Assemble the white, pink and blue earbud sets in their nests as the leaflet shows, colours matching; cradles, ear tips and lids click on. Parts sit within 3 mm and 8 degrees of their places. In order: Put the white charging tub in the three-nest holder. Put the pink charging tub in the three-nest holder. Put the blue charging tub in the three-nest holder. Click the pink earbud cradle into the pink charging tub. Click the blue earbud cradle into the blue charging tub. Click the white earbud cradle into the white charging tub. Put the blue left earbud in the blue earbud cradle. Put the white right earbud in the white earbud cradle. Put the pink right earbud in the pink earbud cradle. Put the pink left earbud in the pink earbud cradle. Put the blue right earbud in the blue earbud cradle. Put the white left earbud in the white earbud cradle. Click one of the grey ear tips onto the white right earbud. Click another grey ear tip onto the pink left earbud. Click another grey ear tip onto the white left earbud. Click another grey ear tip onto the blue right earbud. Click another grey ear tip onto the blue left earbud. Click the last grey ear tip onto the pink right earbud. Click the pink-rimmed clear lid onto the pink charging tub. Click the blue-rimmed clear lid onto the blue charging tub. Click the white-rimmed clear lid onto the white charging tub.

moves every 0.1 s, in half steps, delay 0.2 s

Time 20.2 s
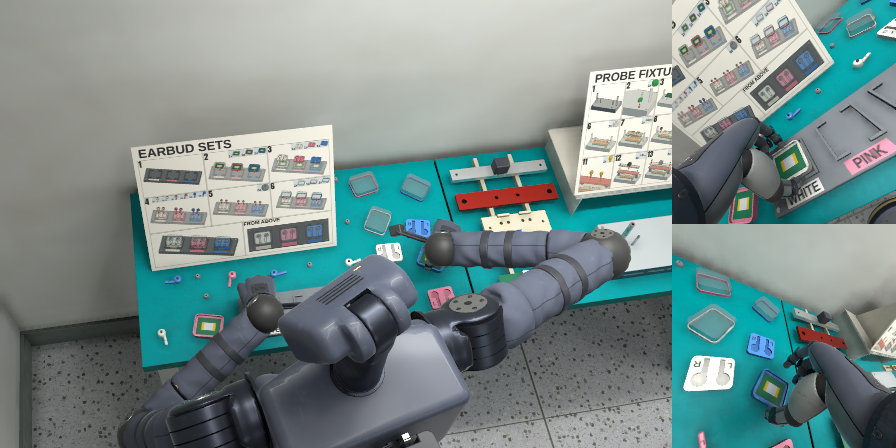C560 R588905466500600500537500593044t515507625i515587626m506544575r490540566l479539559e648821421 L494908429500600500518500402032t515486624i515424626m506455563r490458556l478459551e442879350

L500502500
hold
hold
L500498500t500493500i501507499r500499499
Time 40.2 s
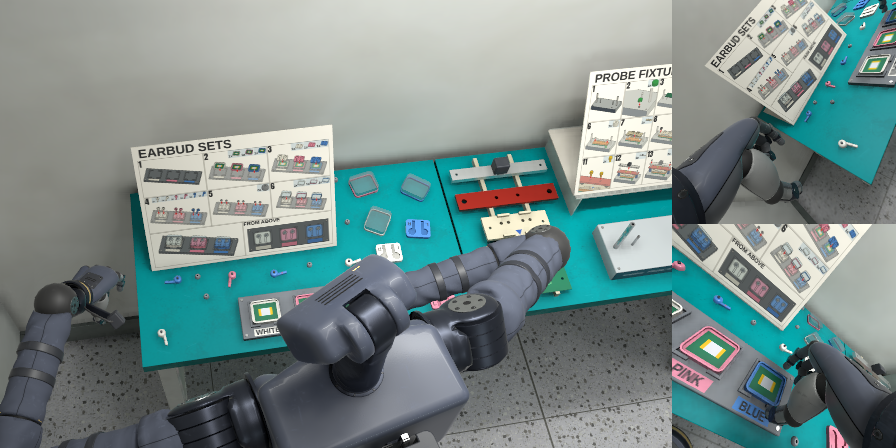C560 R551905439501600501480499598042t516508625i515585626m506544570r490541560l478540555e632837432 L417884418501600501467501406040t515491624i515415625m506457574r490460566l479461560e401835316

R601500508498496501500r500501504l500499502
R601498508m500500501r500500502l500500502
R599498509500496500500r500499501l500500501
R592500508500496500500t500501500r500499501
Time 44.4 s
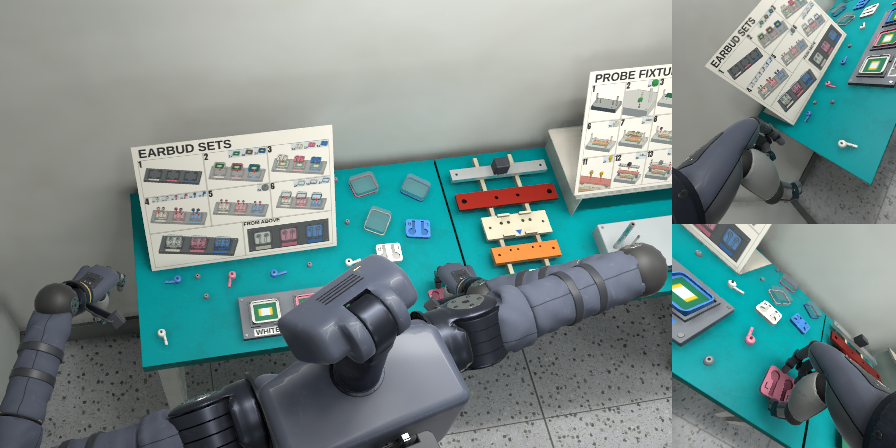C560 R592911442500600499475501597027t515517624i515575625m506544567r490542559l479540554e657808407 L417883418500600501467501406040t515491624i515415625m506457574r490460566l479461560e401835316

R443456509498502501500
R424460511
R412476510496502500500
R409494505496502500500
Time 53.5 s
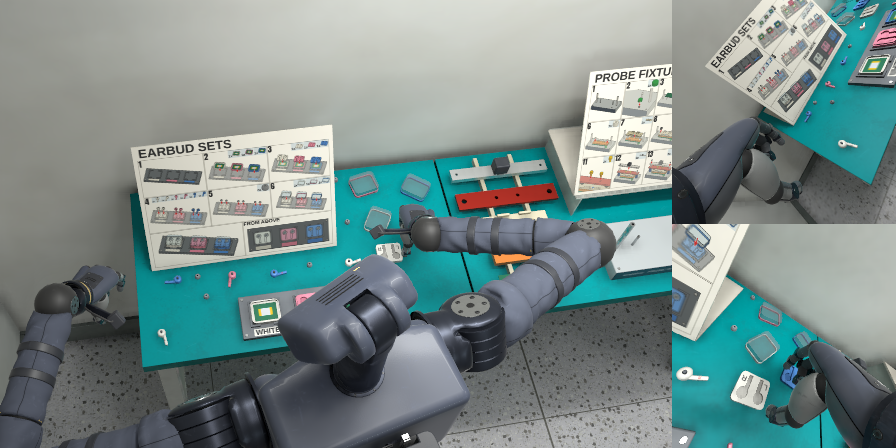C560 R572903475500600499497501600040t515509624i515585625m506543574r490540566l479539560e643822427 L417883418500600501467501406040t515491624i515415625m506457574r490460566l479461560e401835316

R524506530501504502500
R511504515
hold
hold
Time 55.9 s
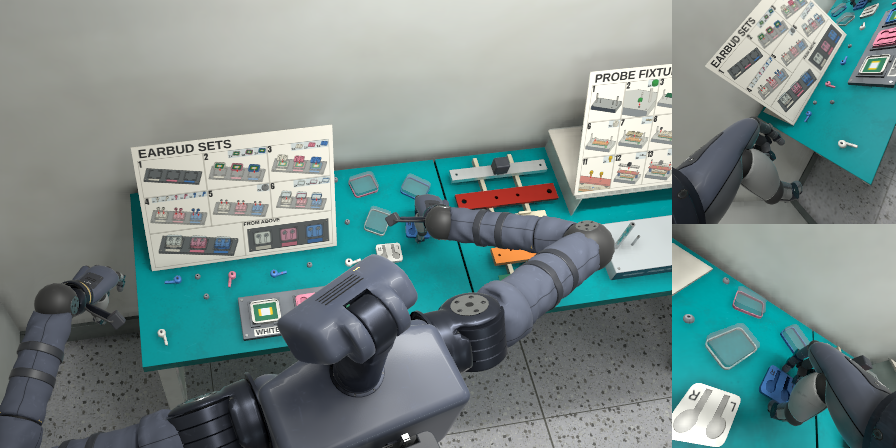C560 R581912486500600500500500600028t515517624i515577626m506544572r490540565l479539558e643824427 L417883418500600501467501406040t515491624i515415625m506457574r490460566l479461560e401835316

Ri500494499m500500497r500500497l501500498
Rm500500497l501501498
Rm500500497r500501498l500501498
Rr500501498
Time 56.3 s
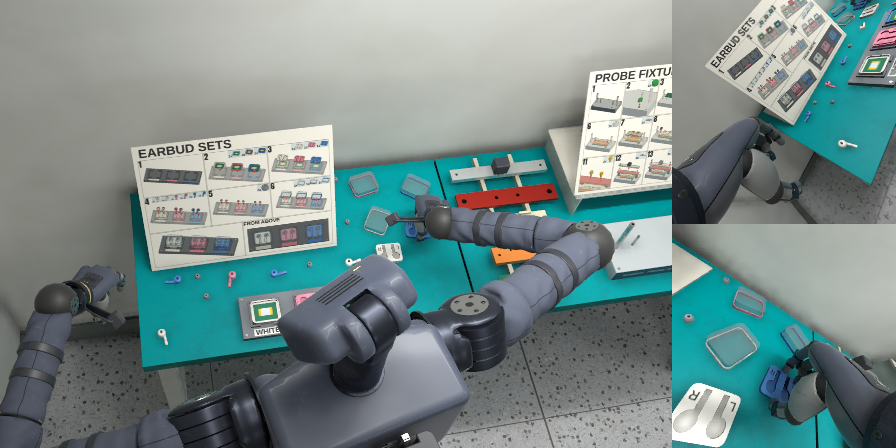C560 R581912486500600500500500600027t515518624i515576625m506544569r490540561l479539556e643824427 L417883418500600501467501406040t515491624i515415625m506457574r490460566l479461560e401835316

hold
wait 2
R500498500
R500494500
R499486498500498500500
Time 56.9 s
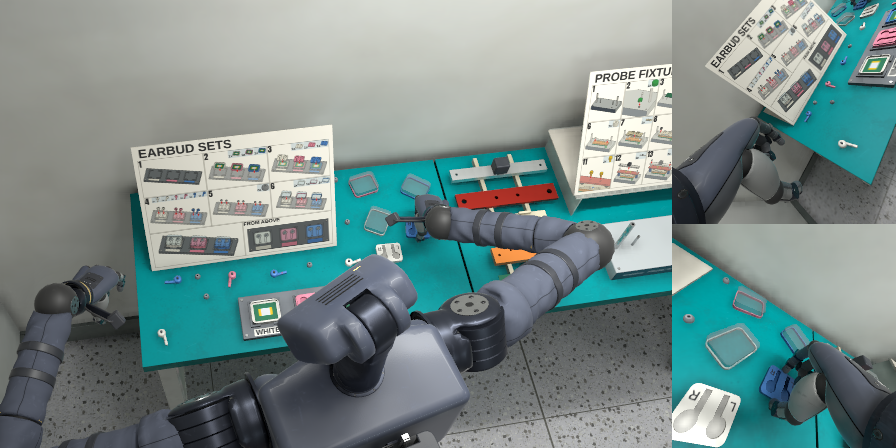C560 R581912486500600500500500600027t515518624i515576625m506544567r490541559l478540554e643824427 L417883418500600501467501406040t515491624i515415625m506457574r490460566l479461560e401835316

R497472495500490500500
R491460489500478500500
R485454481500462500500
R481460474498450501500
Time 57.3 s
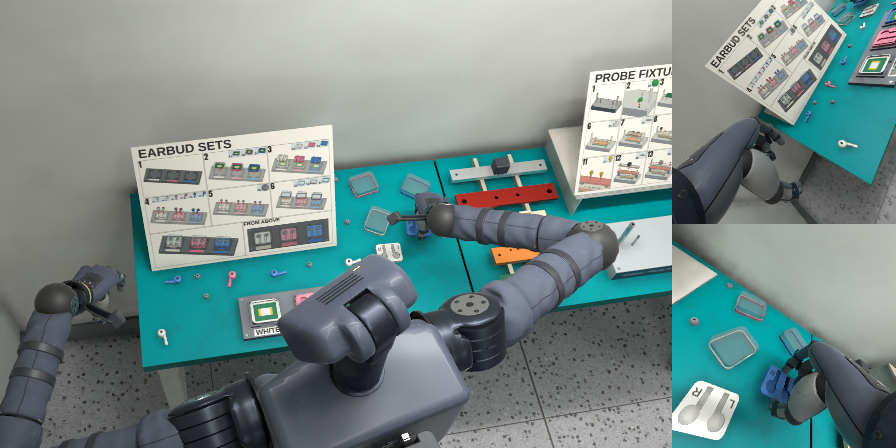C560 R580906485500600500492500600027t515518624i515576625m506544567r490541559l478540554e645821425 L417884418500600500467501406040t515491624i515415625m506457574r490460566l479461560e401835316

R478476473498444501500
R477492472498440501500
R476500470497440502500
R476500470497440502500
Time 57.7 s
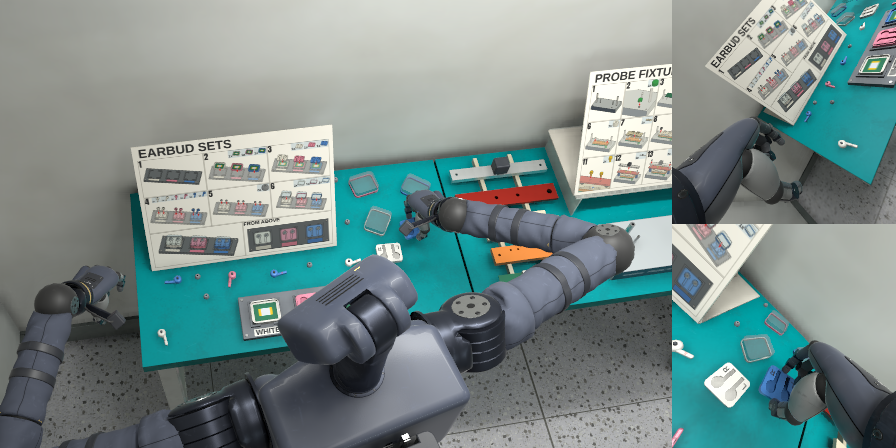C560 R575900479501600499453501588027t515518624i515576625m506544567r490541559l478540554e649816421 L417883418500600501467501406040t515491624i515415625m506457574r490460566l479461560e401835316

R476500470497440499500
R476500470499438498500
R476500470499438498500
R476500470497438499500e487500519
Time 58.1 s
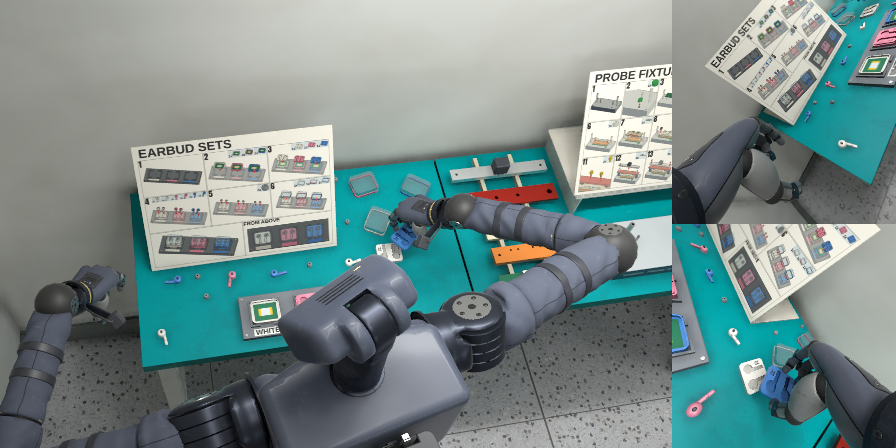C560 R570900472502600497419503558027t515518624i515576625m506544567r490541559l478540554e649816421 L417883418500600501467501406040t515491624i515415625m506457574r490460566l479461560e401835316

R477500467497438499500e483498523
R476500470499438498500e484508520
R475500468499438498500e480514522
R477500467497440499500e476510527
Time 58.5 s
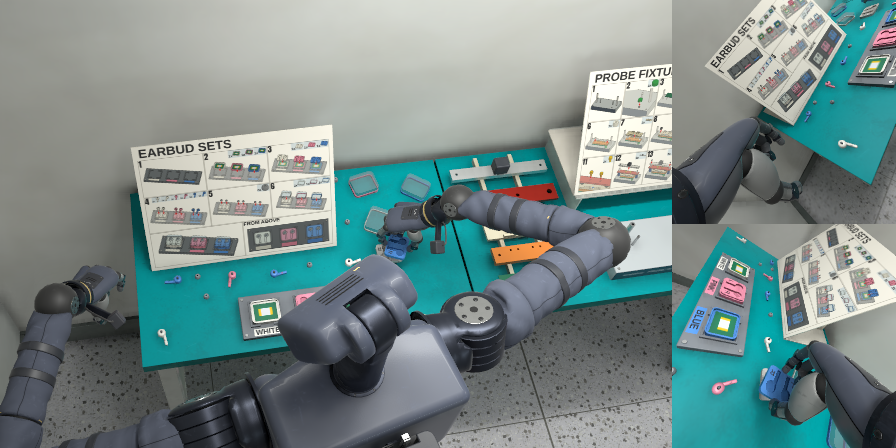C560 R565900466504600498402504521027t515518624i515576625m506544567r490541559l478540554e646815425 L417883418500600501467501406040t515491624i515415625m506457574r490460566l479461560e401835316

R476498470499440498500
R476502470499438498500
R476502470499438498500
R476500470499440498500
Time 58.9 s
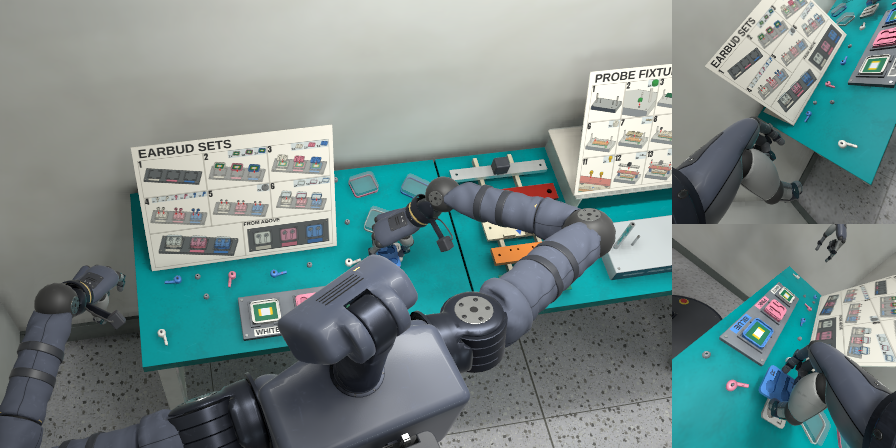C560 R560900460506600499403506475027t515518624i515576625m506544567r490541559l478540554e641818430 L417883418500600501467501406040t515491624i515415625m506457574r490460566l479461560e401835316

R477500467501440497500
R477500467501440497500
R476498470501440497500e455504534
R476498470501440497500
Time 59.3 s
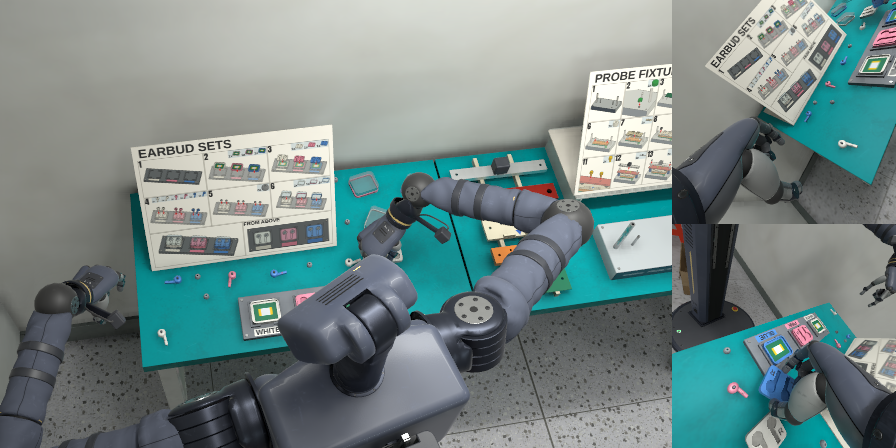C560 R554901452507600503429507430027t515518624i515576625m506544567r490541559l478540554e631822439 L417883418500600501467501406040t515491624i515415625m506457574r490460566l479461560e401835316

R478500469501440497500
R478502469499440498500
R478500469501440497500
R478500469502442499500
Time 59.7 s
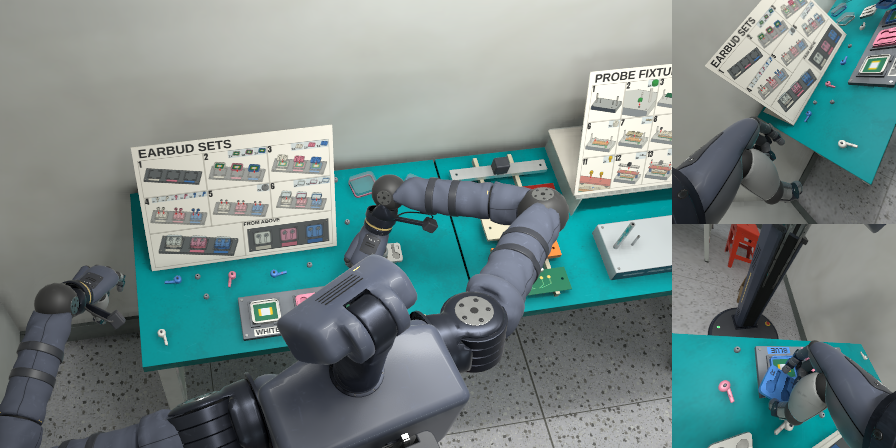C560 R549901445506600507468508406027t515518624i515576625m506544567r490541559l478540554e621824446 L417883418500600501467501406040t515491624i515415625m506457574r490460566l479461560e401835316

R479504471502446499500e446504523
R482508476502452499500e453502519
R486508483500464500500e464504513
R491508489500478500500
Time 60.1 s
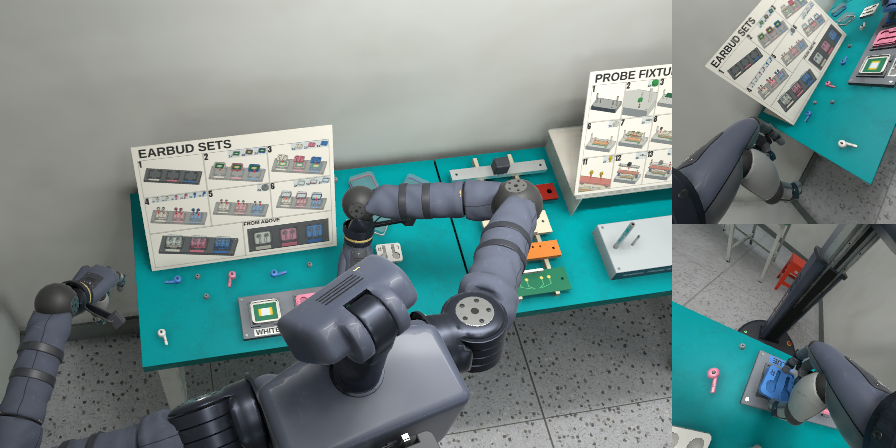C560 R545901439503599510509510401027t515518624i515576625m506544567r490541559l478540554e610825450 L417883418500600501467501406040t515491624i515415625m506457574r490460566l479461560e401835316

R497504495500490500500
R501502497
hold
hold
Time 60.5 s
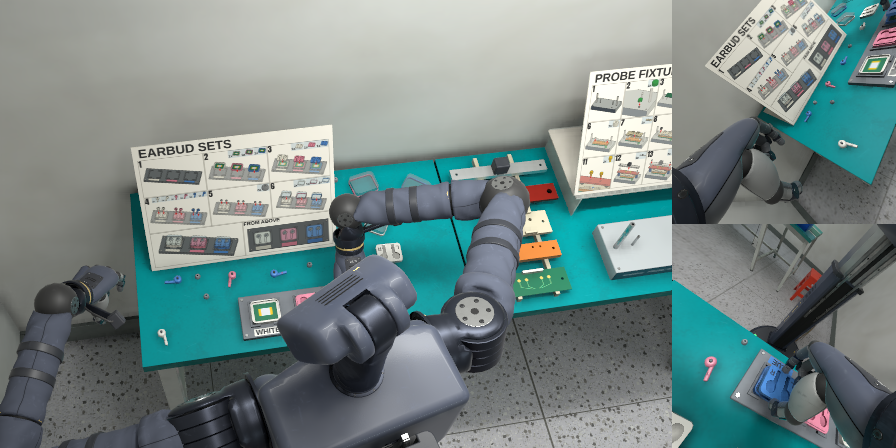C560 R543902438502599510519510402027t515518624i515576625m506544567r490541559l478540554e607826451 L417884418501600501467501406040t515491624i515415625m506457574r490460566l479461560e401835316

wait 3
R502508499502500499500
R503516496504500500500
R501514497
R500510500
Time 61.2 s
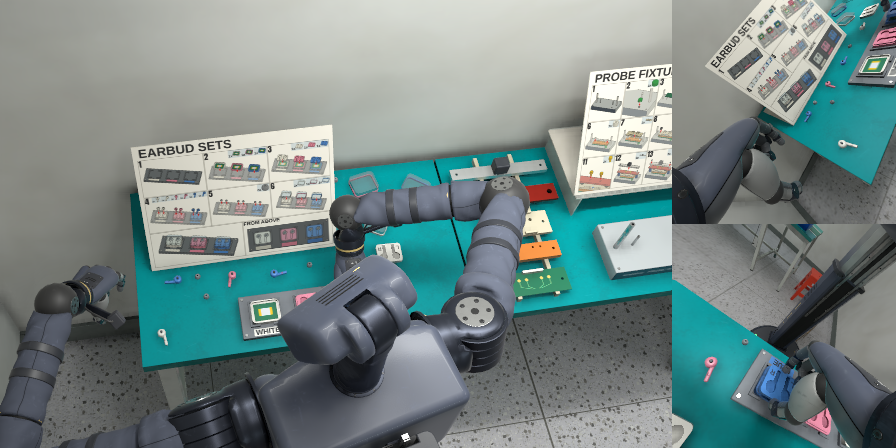C560 R544904438503599511519511402027t515518624i515576625m506544567r490541559l478540554e607826451 L417883418500600501467501406040t515491624i515415625m506457574r490460566l479461560e401835316

R497506499499500503500
R495502498498500505500
R497500499498500505500
R502500499498500505500
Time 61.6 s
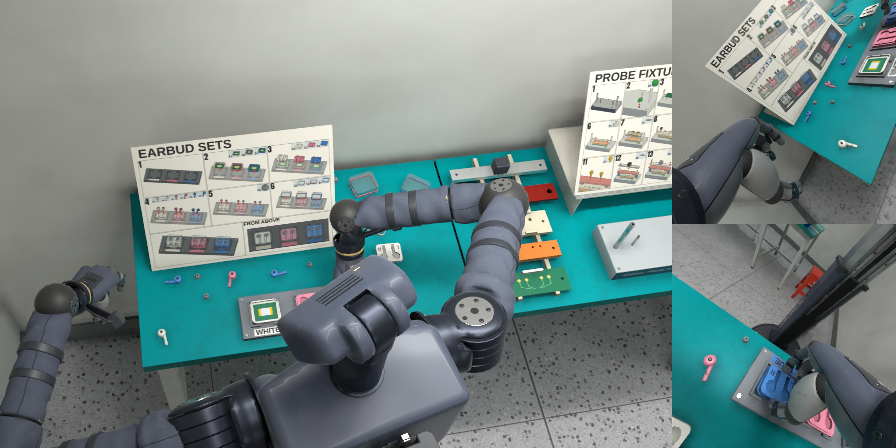C560 R543906437501599512519511402027t515518624i515576625m506544567r490541559l478540554e607827451 L417883418500600501467501406040t515491624i515415625m506457574r490460566l479461560e401835316

R503500498500500504500
R504500495499500503500
R502502499490500499500
R499504503482500496500
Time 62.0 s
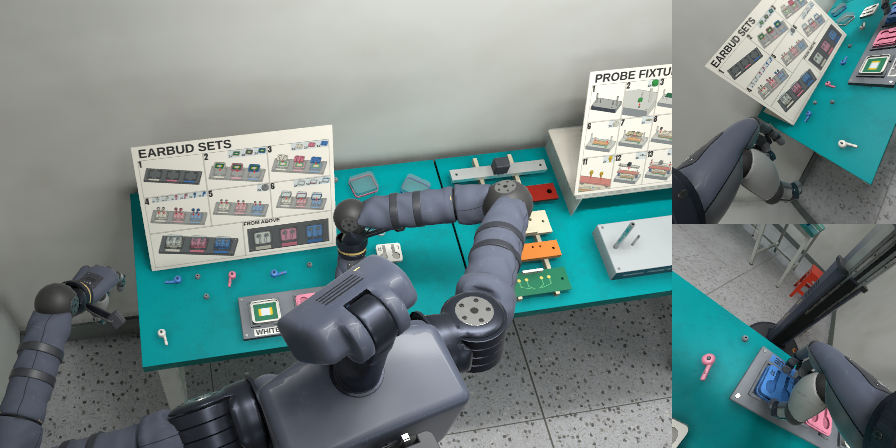C560 R543906437498599511518512402027t515518624i515576625m506544567r490541559l478540554e608828450 L417883418500600501467501406040t515491624i515415625m506457574r490460566l479461560e401835316

R498504505487500498500
hold
hold
hold
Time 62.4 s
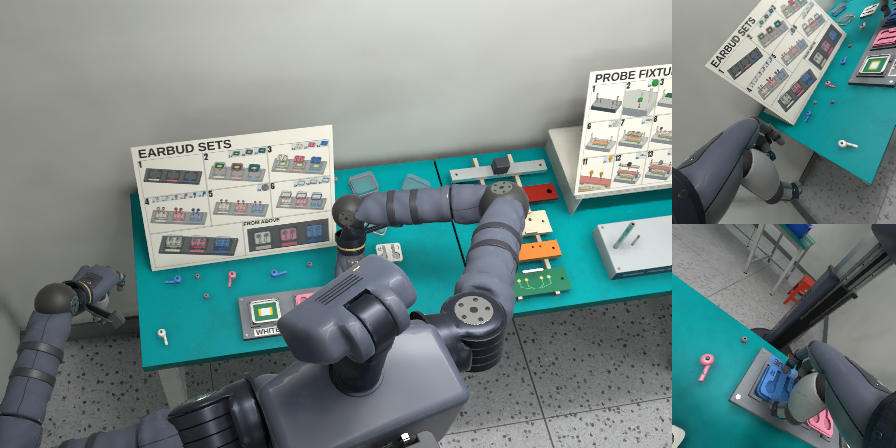C560 R543906437499600503519503402027t515518624i515575625m506544567r490541559l478540554e607829450 L417884418501600500467501406040t515491624i515415625m506457574r490460566l479461560e401835316

hold
R500500500499500498500t500505500i500497500l500500499
R500498500t500502500i500499500l500500499
R500496500t500499500i500501500l500500501
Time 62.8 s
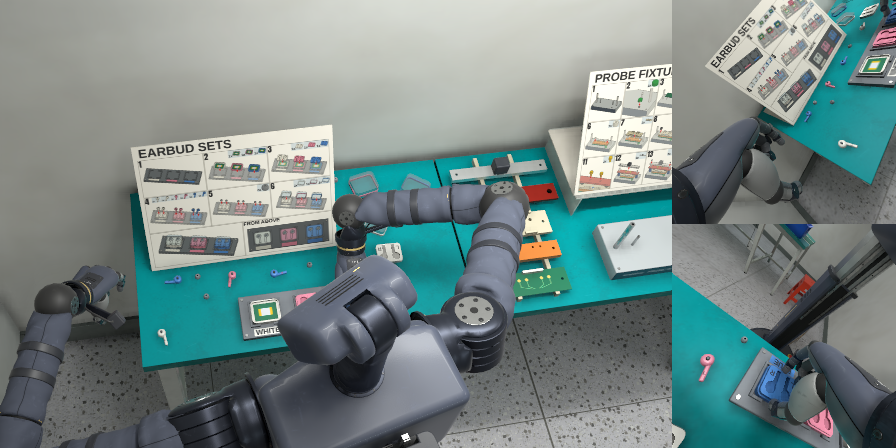C560 R543906437499600502518502402027t515517624i515575625m506544567r490541559l478540554e607829451 L417883418500600501467501406040t515491624i515415625m506457574r490460566l479461560e401835316

R500494500t500497500i500502500l500500501
R501488502498500501500t500496500i500503500
R499486503496500500500t500495500i500504500
R498490501i500504500m500500503r500500502l500500502
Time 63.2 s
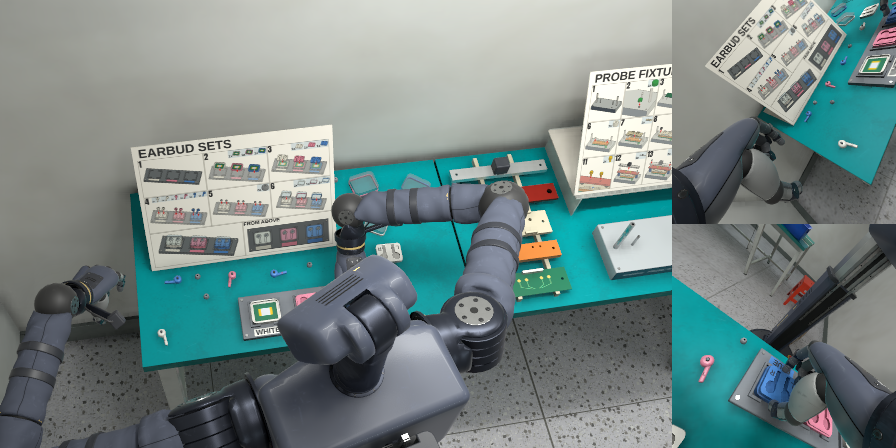C560 R543905437499600502519502402031t514515624i515578625m506544567r490541559l478540554e607828451 L417883418500600501467501406040t515491624i515415625m506457574r490460566l479461560e401835316

Rm500500505l501499503
Rm500500506
Rt501500500r500500502l501499503
Rt501505500i501496500m500500503r500499505
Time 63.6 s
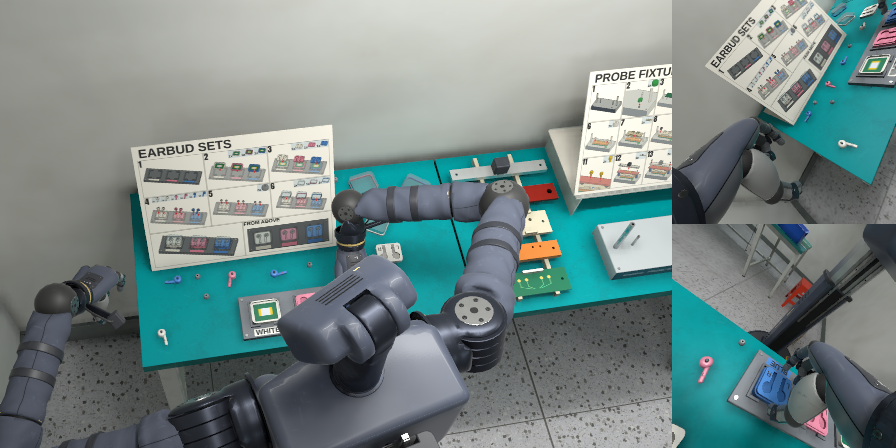C560 R543904437500600500519500402036t514511624i515582625m506543571r490541561l479539557e607828451 L417884418501600501467501406040t515491624i515415625m506457574r490460566l479461560e401835316

Rt500513500i500488500l500500502
Rt500512500i500488500
Rt500511500i500488500
Rt500509500i500495500
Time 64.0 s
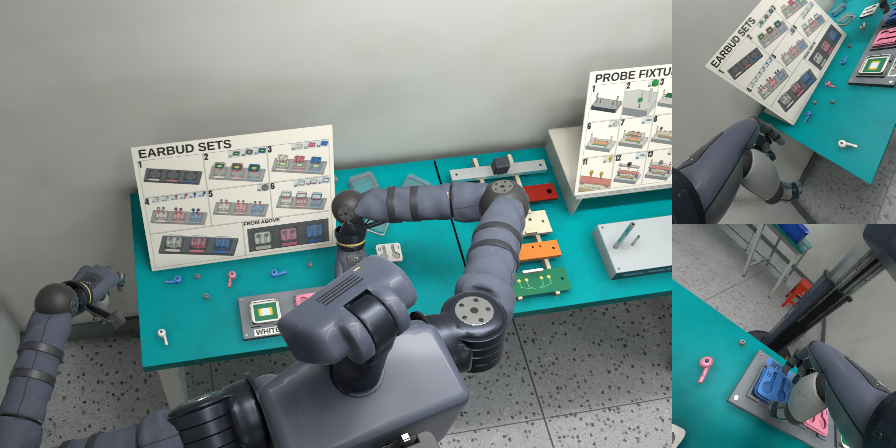C560 R543904437500600500519500402025t515519624i515574625m506543574r490540566l479539559e607828451 L417883418500600501467501406040t515491624i515415625m506457574r490460566l479461560e401835316

Rt500502500i500495500
Rt500503500i500496500
Ri500496499
Rt501507498i501492498m500500498r500501498l500500499
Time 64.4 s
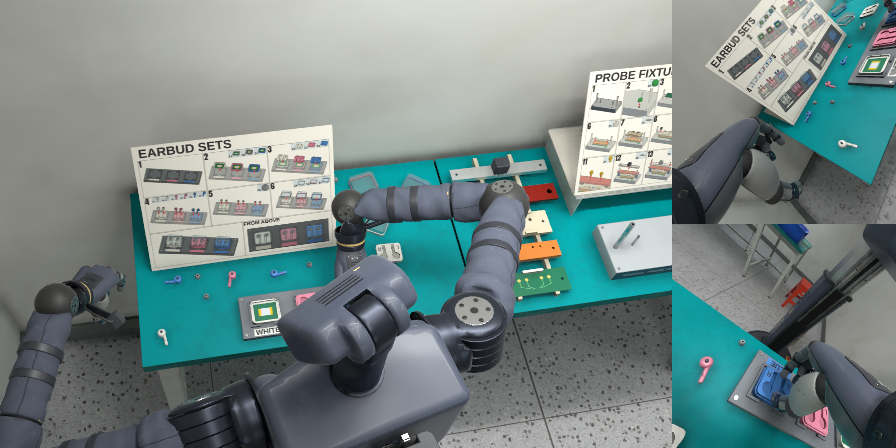C560 R543904437500600500519500402012t515528624i515565626m506543574r490540566l479539560e607828451 L417883418500600501467501406040t515491624i515415625m506457574r490460566l479461560e401835316

Rt500501500i500498500m500501500r499500500l501500500
R501502502t501505499i501495499m500500499r500500499l500500499
R501506502t499498501i499503501m500500501r500500501l500500501
R502512499m500500501
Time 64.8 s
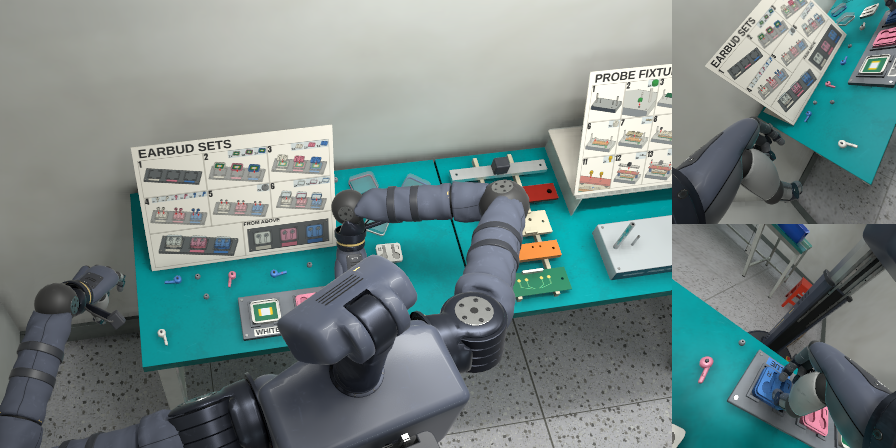C560 R543904437500600500519500402006t515531624i516561625m506544573r490540565l479539559e607828451 L417883418500600501467501406040t515491624i515415625m506457574r490460566l479461560e401835316

R501514497i499504501
R500512500
R500514500i500504501
Ri499504501
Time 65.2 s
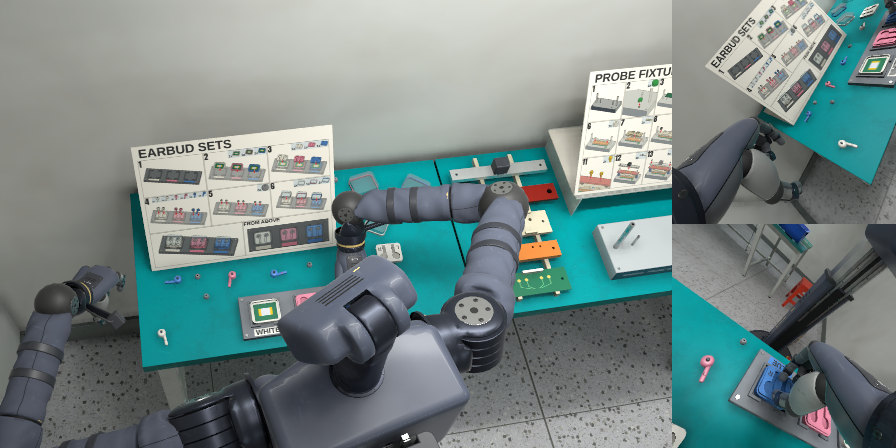C560 R543905437500600501519501402006t515531624i516560625m506544574r490540566l478539560e607829451 L417883417500600501467501406040t515491624i515415625m506457574r490460566l479461560e401835316

Ri499505501
hold
Rt499498501i499506502
hold
Rt499492501i498512502
R502504499t499482500i499523500
R503492501t499470499i499535499
R516488507i500533497e513484499
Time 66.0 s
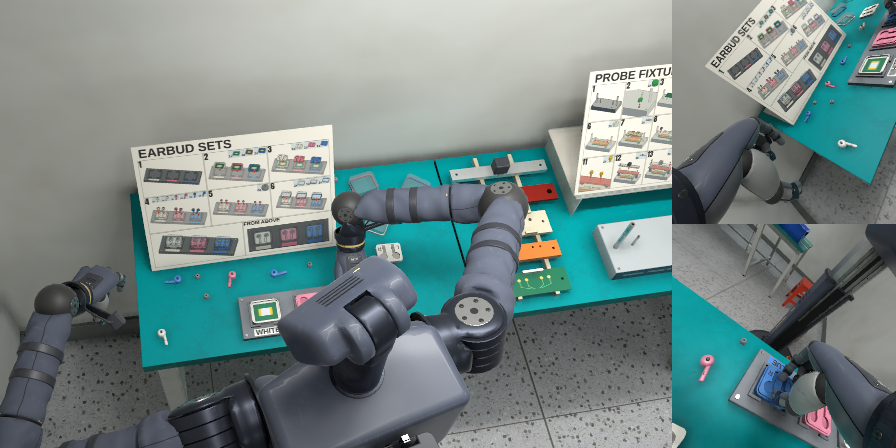C560 R543905437500600501519501402007t515530624i516562625m506544574r490540566l478539560e607829451 L417883417501600501467501406040t515491624i515415625m506457574r490460566l479461560e401835316

R532486521500502500500t500491499i500509499
R550492541t500502500i500494501
R561498560500504500500t500505501i500489502
R561500576
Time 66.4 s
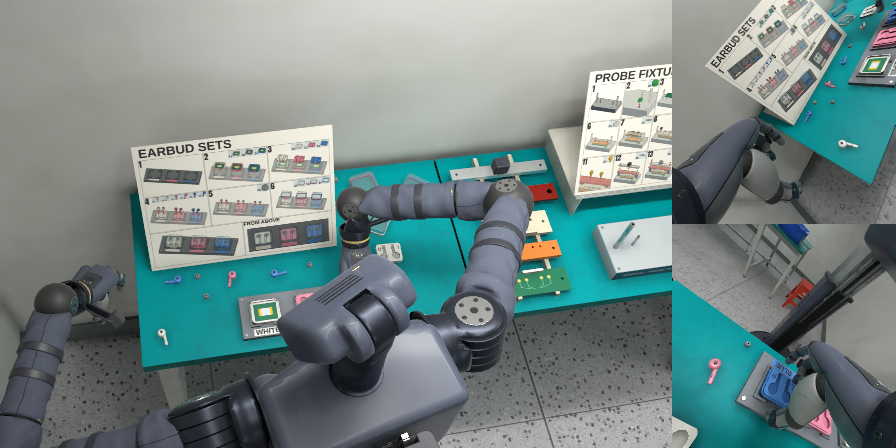C560 R547903440500600500518500402051t514504624i515595623m506544574r490540566l478539560e610826450 L417883418501600501467501406040t515491624i515415625m506457574r490460566l479461560e401835316

R552500585500502500500
R536504585500502500500
R523508579e480498509
R513510559501502497500e473496513
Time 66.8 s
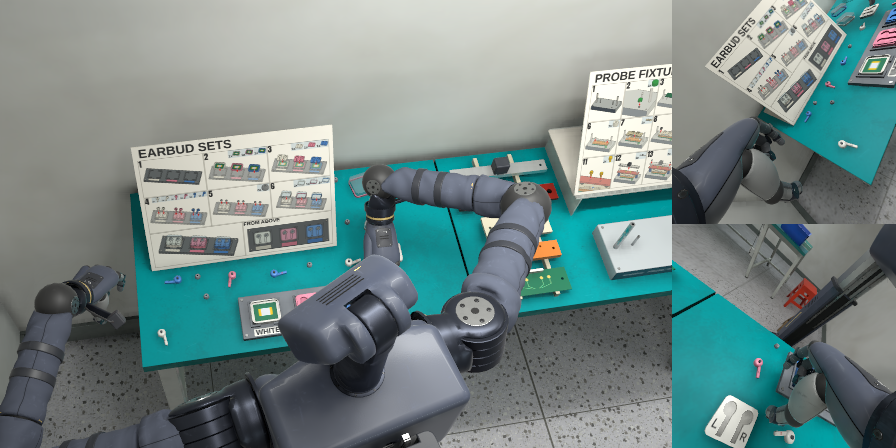C560 R560903455499600500516500401041t514509625i515585625m506544574r490540566l478539560e616825448 L417883418500600501467501406040t515491624i515415625m506457574r490460566l479461560e401835316

R504508539e478498510
R501504518e490504503
Re499504498
hold
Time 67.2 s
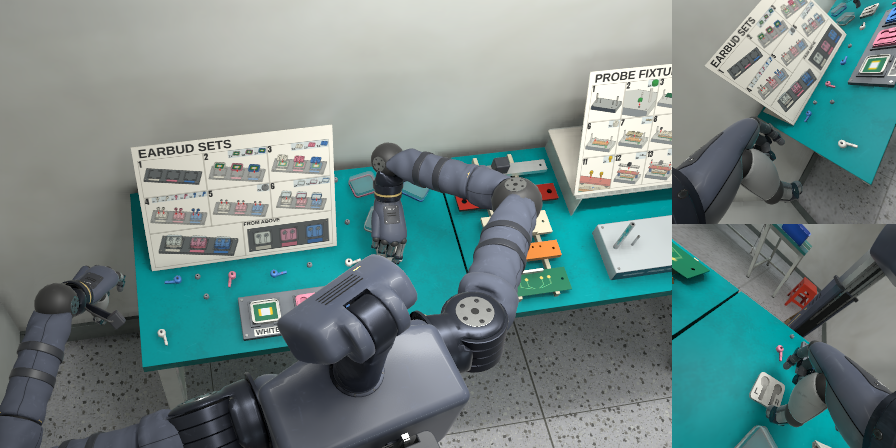C560 R563905469500600500514500401040t514509625i515585625m506544574r490540566l478539560e611825450 L417884418501600500467501406040t515491624i515415625m506457574r490460566l479461560e401835316

hold
hold
hold
hold
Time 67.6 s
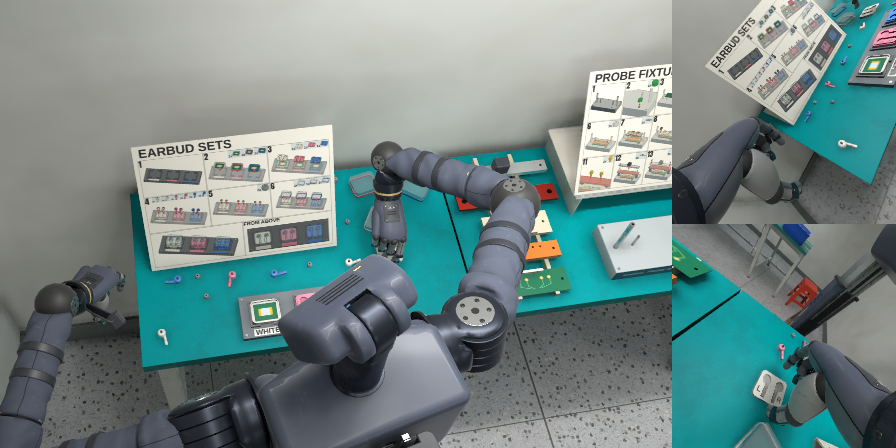C560 R563905469500600500514500401040t514509625i515585625m506544574r490540566l478539560e611825450 L417883418500600501467501406040t515491624i515415625m506457574r490460566l479461560e401835316

R500500500
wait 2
R502512499
R502522499500498500500
R502526499
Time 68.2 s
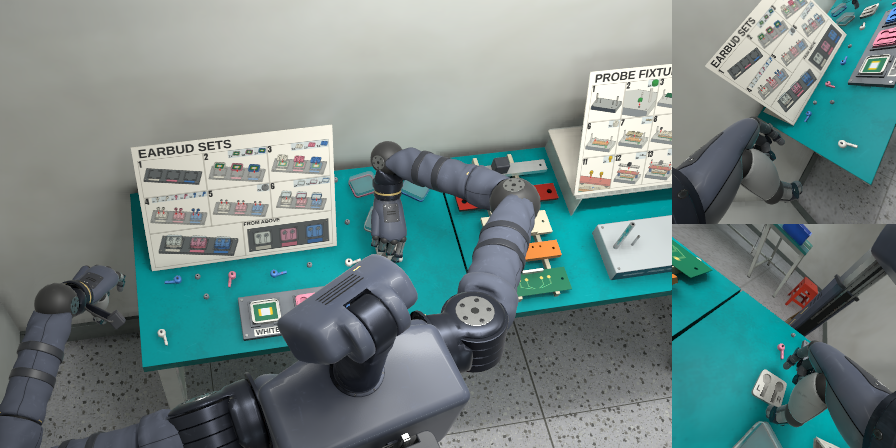C560 R563906469500600500514500401040t514509625i515585625m506544574r490540566l478539560e611825450 L417883418500600501467501406040t515491624i515415625m506457574r490460566l479461560e401835316

R502526499500498500500
R501522497
R500514500
R500506500
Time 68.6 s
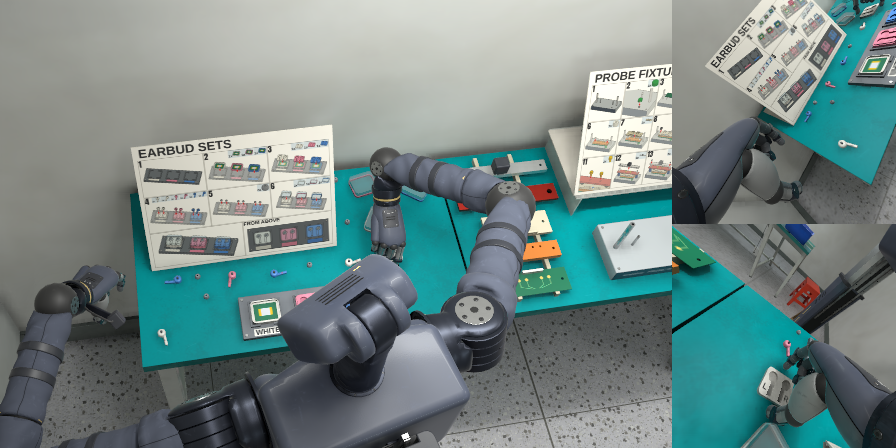C560 R563911469500600500516500401040t514509625i515585625m506544574r490540566l478539560e610828450 L417883418500600501467501406040t515491624i515415625m506457574r490460566l479461560e401835316

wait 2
Rt500502500i500496500
Rt500509500i500488500
Rt500510500
Rt500510500i500495500
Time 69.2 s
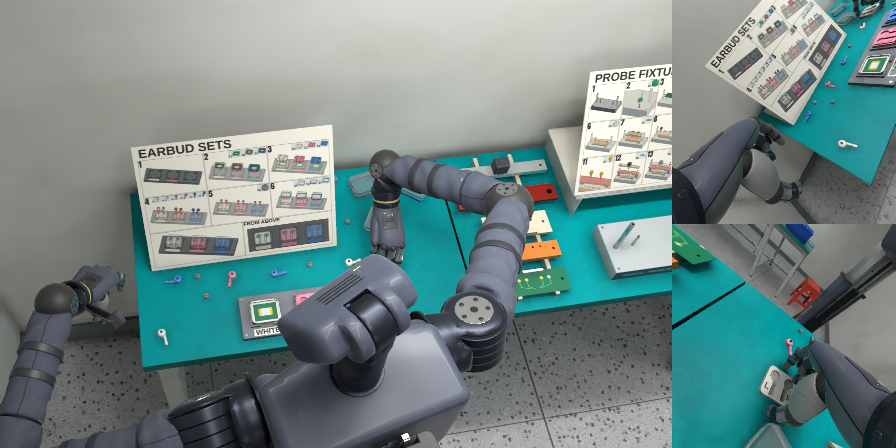C560 R563912469500600500516500401040t514509625i515584625m506544574r490540566l478539560e609829450 L417883418500600501467501406040t515491624i515415625m506457574r490460566l479461560e401835316

Rt501499500i501498500
Rt501502499i501494499m500500498r500500498l501500498
Ri501493499m500500497r500500497l501500497
Rt500505499i500492499m500500497
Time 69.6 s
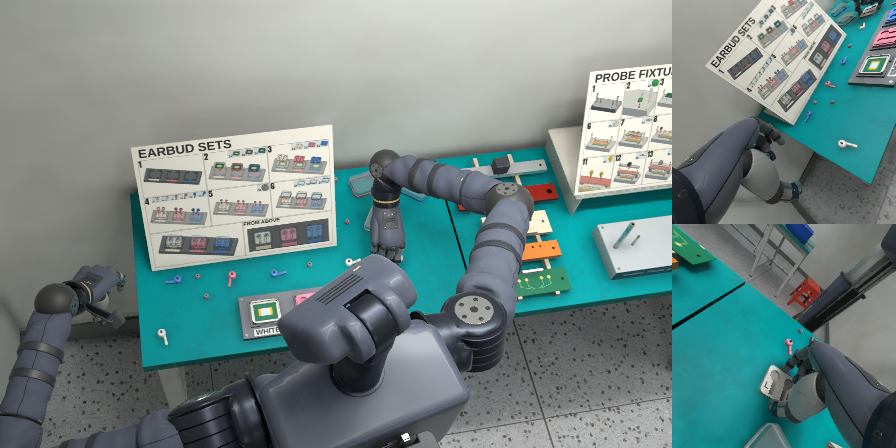C560 R563912469500600500516500401029t515516625i515575626m506544574r490540566l479539560e609829450 L417884418500600501467501406040t515491624i515415625m506457574r490460566l479461560e401835316

Rt500506499i500494499m500500497r500500497l500500497
Rm500500497r500500497
Rm500500497l500500498
Rm500500497r500501498l500501498
R500494500
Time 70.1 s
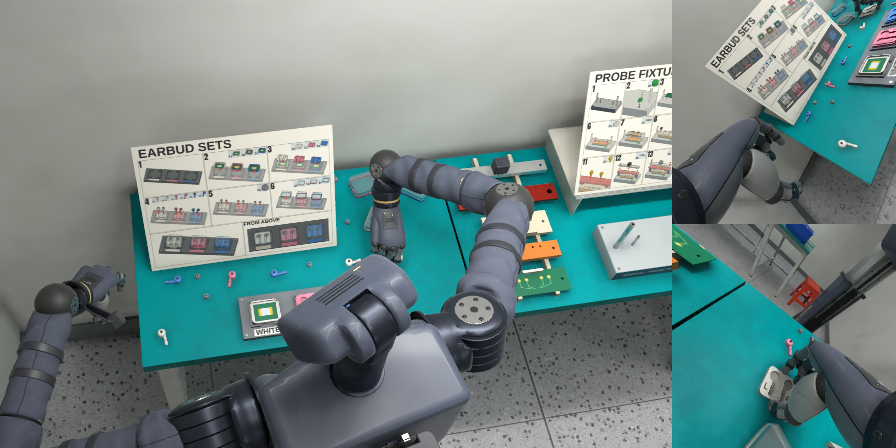C560 R563912469500600500516500401028t515516624i515574625m506544570r490540562l479539556e609829450 L417883418500600501467501406040t515491624i515415625m506457574r490460566l479461560e401835316

R499486498
R493470495501510502500
R482460489500522500500e516476500
R470456483502538499500e521478497
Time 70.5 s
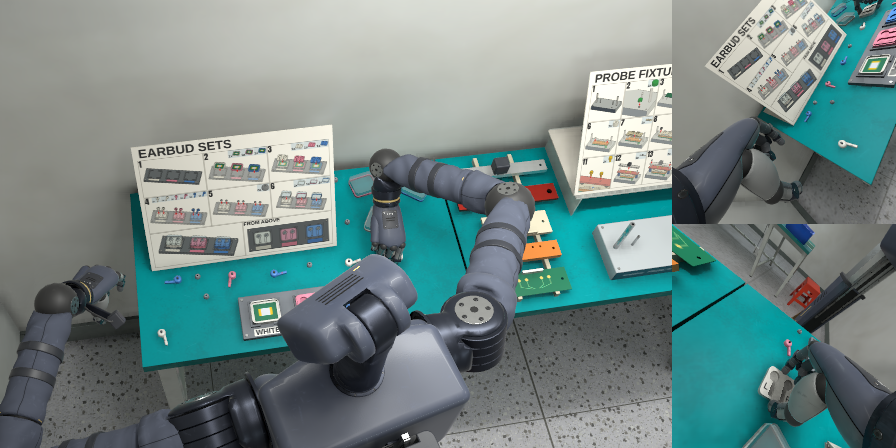C560 R563910469500600500515500401028t515516624i515574625m506544567r490541560l479540554e611827449 L417884418501600501467501406040t515491624i515415625m506457574r490460566l479461560e401835316

R461460476502550499500e527486492
R457476472500556500500e526492490
R455492473500560500500
R452500472502562499500
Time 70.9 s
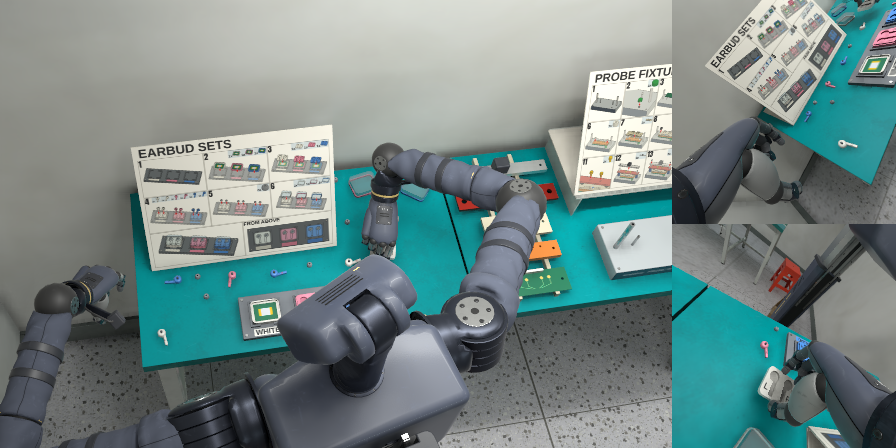C560 R556901465501600502484502401028t515516624i515574625m506544567r490541560l479540554e616823448 L417883418501600501467501406040t515491624i515415625m506457574r490460566l479461560e401835316

R452502472502562499500
R452500472500560500500
R454500471500560500500
R452500472502562499500e516496491
